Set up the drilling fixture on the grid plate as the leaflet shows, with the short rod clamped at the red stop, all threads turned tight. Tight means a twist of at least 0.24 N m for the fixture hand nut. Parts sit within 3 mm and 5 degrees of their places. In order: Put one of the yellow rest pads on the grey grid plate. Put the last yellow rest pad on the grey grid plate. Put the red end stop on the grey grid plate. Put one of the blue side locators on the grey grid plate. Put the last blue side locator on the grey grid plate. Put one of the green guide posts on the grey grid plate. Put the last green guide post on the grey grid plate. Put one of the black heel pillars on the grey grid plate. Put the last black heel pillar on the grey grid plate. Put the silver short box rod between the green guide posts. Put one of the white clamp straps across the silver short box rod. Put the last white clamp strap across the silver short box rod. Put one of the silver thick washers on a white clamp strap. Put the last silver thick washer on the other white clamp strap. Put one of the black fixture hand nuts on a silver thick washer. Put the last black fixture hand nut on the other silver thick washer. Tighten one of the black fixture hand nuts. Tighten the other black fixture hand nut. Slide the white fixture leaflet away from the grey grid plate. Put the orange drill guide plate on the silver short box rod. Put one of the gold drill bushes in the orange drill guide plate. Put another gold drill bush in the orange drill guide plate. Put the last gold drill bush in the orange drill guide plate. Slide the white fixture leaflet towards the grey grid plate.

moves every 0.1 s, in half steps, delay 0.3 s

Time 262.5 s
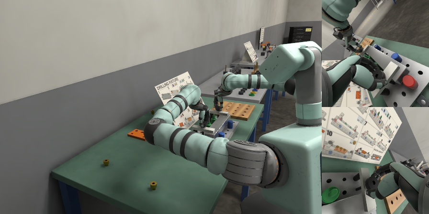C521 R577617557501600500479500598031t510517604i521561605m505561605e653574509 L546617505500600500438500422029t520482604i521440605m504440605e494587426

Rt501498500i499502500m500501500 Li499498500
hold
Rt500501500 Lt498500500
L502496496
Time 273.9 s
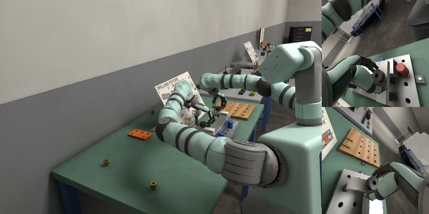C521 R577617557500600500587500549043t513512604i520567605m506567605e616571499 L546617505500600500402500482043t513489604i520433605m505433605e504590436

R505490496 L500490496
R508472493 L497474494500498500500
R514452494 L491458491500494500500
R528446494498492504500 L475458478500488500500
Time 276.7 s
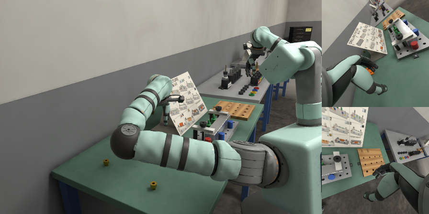C521 R617570554501594466497534594049t513509604i520570605m506570605e666555502 L502597471500600500495500400048t513491604i520430605m506430605e477571379

hold
hold
hold
hold
hold
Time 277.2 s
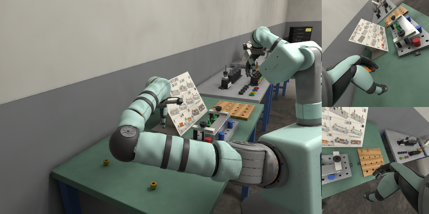C521 R617570554501594466498534594049t513509604i520570605m506570605e666555502 L499598469500600500500500400048t513491604i520430605m506430605e477571377

R501498498 B500498501
B500494505
B501488510
B502481516
B502475522
B502469527
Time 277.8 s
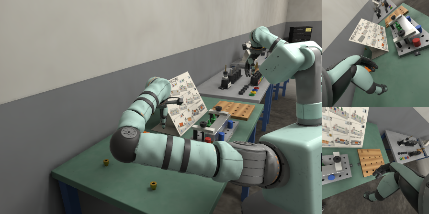C521 R616570555501594466497534594049t513509604i520570605m506570605e666555503 L499598469500600500501500400048t513491604i520430605m506430605e478571377

B503463531
B503457536
R503498499 B504452540
B505448544
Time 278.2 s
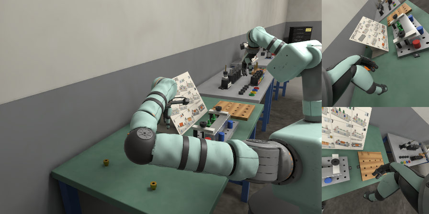C521 R614570562504594466490534593049t513509604i520570605m506570605e667555512 L504598467500600500508500400048t513491604i520430605m506430605e488571375

B505443548
B506439552
B507436554
B507434556
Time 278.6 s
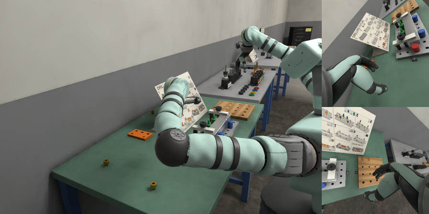C521 R609570573508594467478534591049t513509604i520570605m506570605e668555530 L512598465500600500521500402048t513491604i520430605m506430605e507571371

B507432558
B507430560
B507429561
B507429560
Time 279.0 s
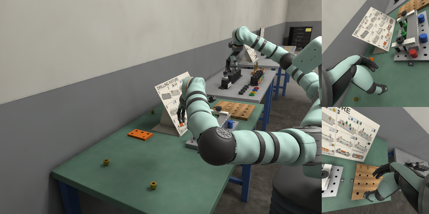C521 R600570588514594469463534586049t513509604i520570605m506570605e666555554 L522598465500600500537500407048t513491604i520430605m506430605e533571371

B508429560
B508430560
B507432558
B507433556
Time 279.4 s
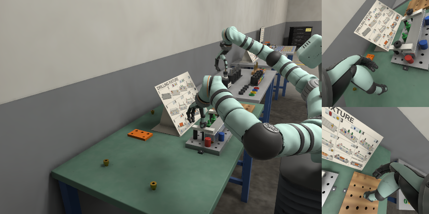C521 R589570599518594471449534579049t513509604i520570605m506570605e658555580 L533598465500600500552500414048t513491604i520430605m506430605e562571375

B506436554
B506440552
B506443549
B505447545
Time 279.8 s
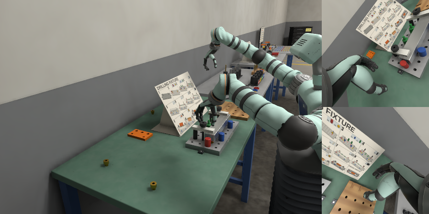C521 R573570612524594476434534567049t513509604i520570605m506570605e646555604 L545598469500600500568500426048t513491604i520430605m506430605e588571385

B504452540
B503457536
B503462532
B503468527
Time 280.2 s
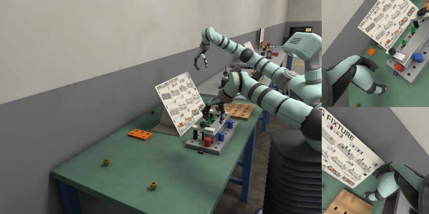C521 R560570618527594479425534557049t513509604i520570605m506570605e633555622 L553598473500600500578500437048t513491604i520430605m506430605e609571397

B502475522
B501481517
B501487511
B501493505
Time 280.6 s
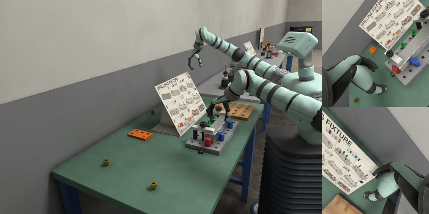C521 R553570621529594482421534550049t513509604i520570605m506570605e623555632 L558598476500600500583500444048t513491604i520430605m506430605e622571406

hold
hold
R501498498
R489502508
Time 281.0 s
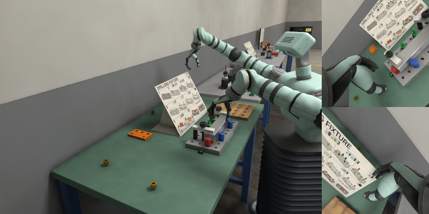C521 R549570622529594483419534547049t513509604i520570605m506570605e619554636 L559598477500600500585500447048t513491604i520430605m506430605e626571410

R475508518
R467510524
R467510524
R471510521
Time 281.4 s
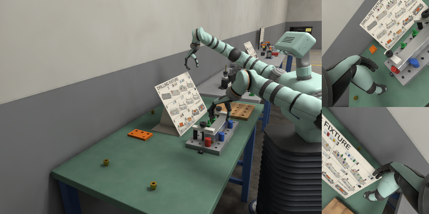C521 R547570623530594483419534547049t513509604i520570605m506570605e618555635 L560598477500600500585500447048t513491604i520430605m506430605e626571410

R476508517
R486504509
R498500504
hold
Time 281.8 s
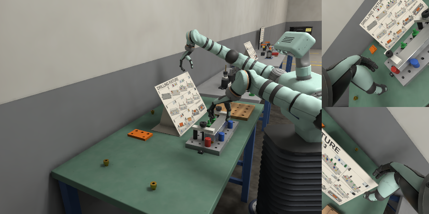C521 R539573628530594482419535547049t513509604i520570605m506570605e613557629 L559598477500600500585500447048t513491604i520430605m506430605e626571410

hold
R504510500
R504522500
R504526500
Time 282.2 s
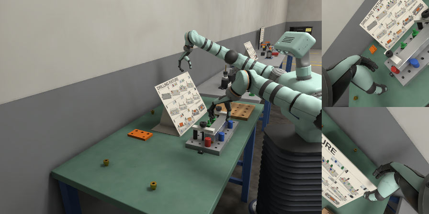C521 R538574629530594483419534547049t513509604i520570605m506570605e611557627 L559598477500600500585500447048t513491604i520430605m506430605e626571410

R504526500
R504526502
R504524500
R504514500
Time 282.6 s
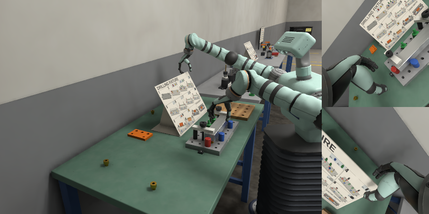C521 R538579629529594483419534547049t513509604i520570605m506570605e612560630 L559598477500600500585500447048t513491604i520430605m506430605e626571410

hold
R503496499
hold
Rt500504500i500497500m500497500
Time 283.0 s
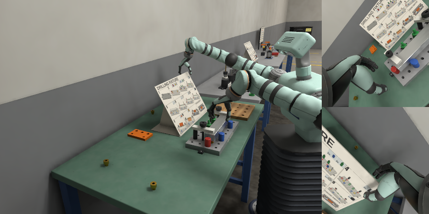C521 R538584630529594483419534547049t513509604i520570605m506570605e613563633 L559598477500600500585500447048t513491604i520430605m506430605e626571410

Rt500506500i500495500m500495500
Ri500495500m500495500
Rt500504500i500495500m500495500
Rt500504500i500495500m500495500
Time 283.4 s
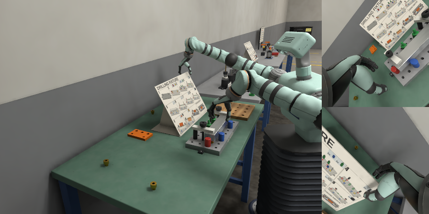C521 R538584630529594483419534547046t513511604i520569605m506569605e613562633 L559598477500600500585500447048t513491604i520430605m506430605e626571410

Ri500495500m500495500
Rt500503500i500495500m500495500
Rt500503500i500495500m500494500
Rt500504500i500495500m500494500
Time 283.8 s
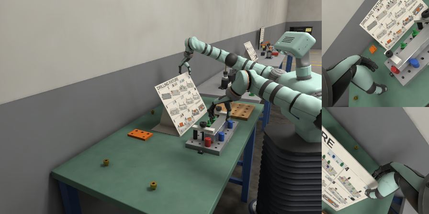C521 R538584630529594483419534547034t513516604i520562605m506562605e613562633 L559598477500600500585500447048t513491604i520430605m506430605e626571410

Rt500504500i500495500m500494500
Rt500504500i500495500m500494500
Rt500504500i500495500m500494500
Rt500504500i500495500m500494500
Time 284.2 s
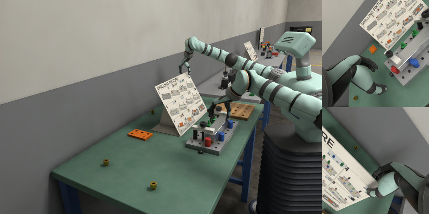C521 R538584630529594483419534547025t513519604i520557605m506556606e613562633 L559598477500600500585500447048t513491604i520430605m506430605e626571410

Rt500504500i500495500m500494500
Rt500504500i500495500m500494500
Rt500505500i500495500m500494499
Rt500505500i500495500
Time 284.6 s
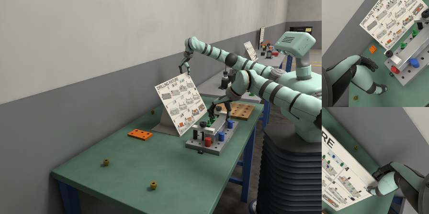C521 R538584630529594483419534547014t513524604i520551605m506549606e613562633 L559598477500600500585500447048t513491604i520430605m506430605e626571410

Rt500505500i500495500
Rt500505500m500499500
Rt500509497i499496498m499495498
Rt502518492i497492495m498490494
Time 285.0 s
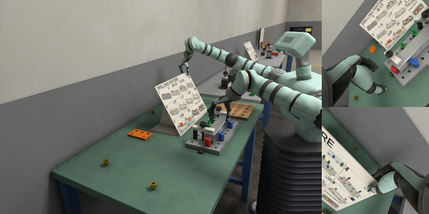C521 R538584630529594483419534547003t513529605i520545606m506543605e613562633 L559598477500600500585500447048t513491604i520430605m506430605e626571410

Rt503525487i496489493m498486491
Rt503524488i497489494
R505496503
R510496516
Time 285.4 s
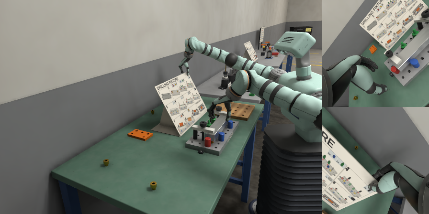C521 R538584630530594483419534547000t513532604i519542605m503542605e613562633 L559598477500600500585500447048t513491604i520430605m506430605e626571410

R514496530i496490495
R518496539500502500500
R519496541
R517496541
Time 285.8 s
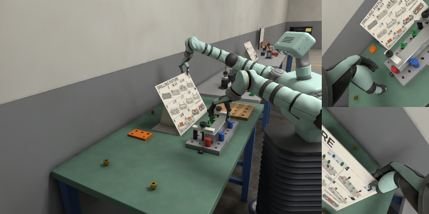C521 R539584632530594483419534547000t514532604i523542604m505542605e613563634 L559598477500600500585500447048t513491604i520430605m506430605e626571410

R519496541500502500500
R520496540
R523496539500502500500
R524496537
